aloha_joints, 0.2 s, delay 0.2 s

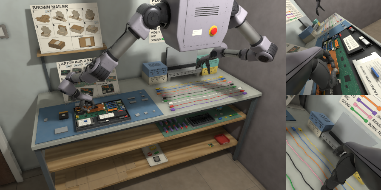R joints -37 43 125 26 -44 13, 320 -370 173, 0 0 -100, 97 25 0, 96, tips 15 -12 123, 26 105 124, 5 106 125, -16 106 122, -40 102 103. L joints 1 45 56 85 -81 -112, 282 541 44, -4 0 -100, -21 98 0, 1, tips 15 -34 108, 22 -56 109, 5 -44 65, -12 -42 58, -28 -39 52. Torso joints 628. Base. Camera -858 607 814, 80 -32 -52, -37 -93 0
[0.021, 0.784, 0.972, 1.491, -1.419, -1.962, 0.01, 0.015, -0.034, 0.108, 0.022, -0.056, 0.109, 0.005, -0.044, 0.065, -0.012, -0.042, 0.058, -0.028, -0.039, 0.052, -0.647, 0.757, 2.183, 0.448, -0.774, 0.230, 1.00, 0.015, -0.012, 0.123, 0.026, 0.105, 0.124, 0.005, 0.106, 0.125, -0.016, 0.106, 0.122, -0.040, 0.102, 0.103, 0.628, 0.000, 0.000, 0.000]

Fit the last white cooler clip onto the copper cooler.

[0.067, 0.760, 0.899, 1.458, -1.431, -2.002, 0.00, 0.016, -0.038, 0.106, 0.022, -0.053, 0.107, 0.005, -0.044, 0.066, -0.011, -0.041, 0.058, -0.027, -0.039, 0.052, -0.646, 0.757, 2.183, 0.449, -0.773, 0.231, 1.00, 0.015, -0.012, 0.123, 0.026, 0.105, 0.124, 0.005, 0.106, 0.125, -0.016, 0.106, 0.122, -0.040, 0.102, 0.103, 0.628, 0.000, 0.000, 0.000]
